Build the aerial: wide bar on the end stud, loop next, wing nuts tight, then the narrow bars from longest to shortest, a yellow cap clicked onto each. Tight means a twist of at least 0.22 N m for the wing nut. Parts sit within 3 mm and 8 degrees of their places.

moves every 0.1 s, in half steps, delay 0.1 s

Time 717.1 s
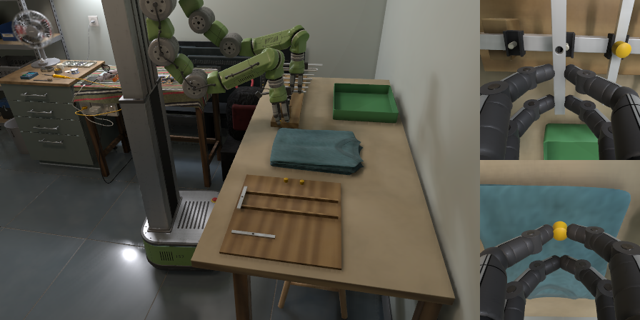C533 R537669594518598495517501598010t518487646i518514646m482505645r482494645e451629595 L559670666500600500520500598007t518510646i518488646m482489646r482511646e484618682

R524466620503504499500
R518472596 Lm500515494
R513480568
R504488536500500500500
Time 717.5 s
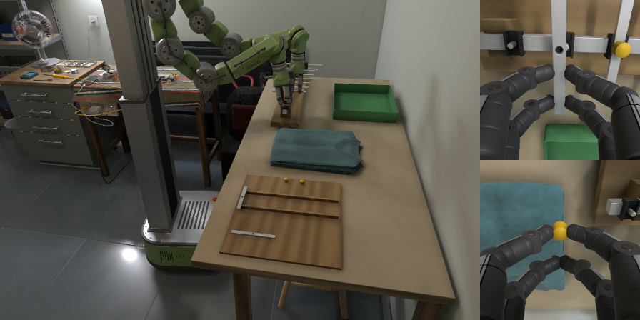C533 R542663618519598495520501598010t518487646i518514646m482505645r482494645e459625603 L559670666500600500520500598007t518510646i518488646m482489646r482511646e484618682

hold
hold
hold
R498500499
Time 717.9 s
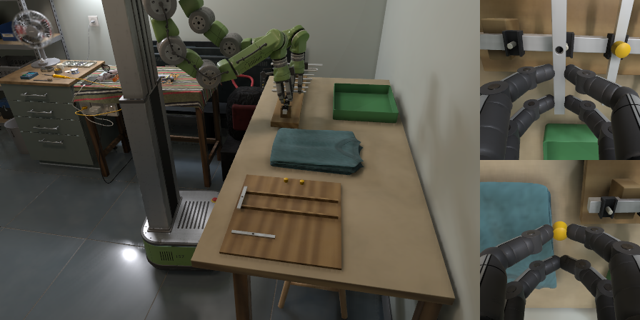C533 R543662623519598495520501598010t518487646i518514646m482505645r482494645e461624605 L559670666500600500520500598007t518510646i518488646m482488646r482511646e484618682

hold
L496498498
hold
hold
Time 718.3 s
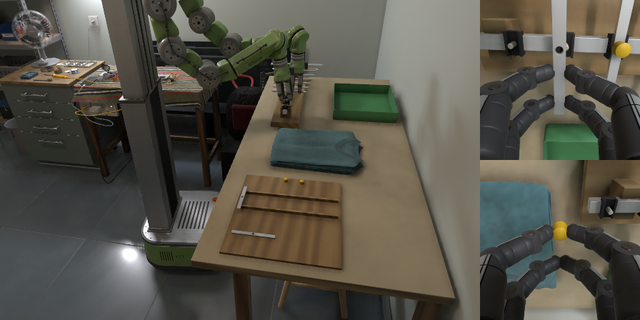C533 R543662623519598495520501598010t518487646i518514646m482505645r482494645e461624605 L559670666500600500520500598007t518510646i518488646m482488646r482511646e484618682

hold
L502514505499504502500
L507528509501506503500
L505534509
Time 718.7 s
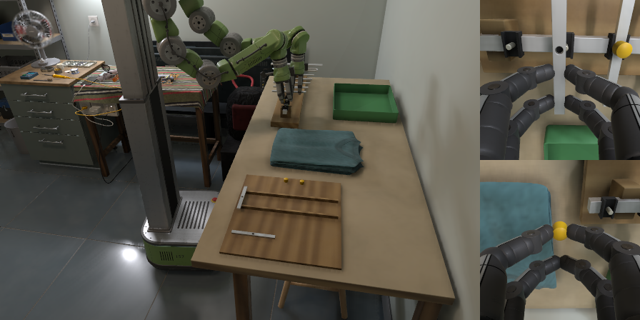C533 R543662623519598495520501598010t518487646i518514646m482505645r482494645e461624605 L560672667499600500522500598007t518510646i518488646m482488646r482511646e484618682

L501528503
L497520501
L497510501
hold
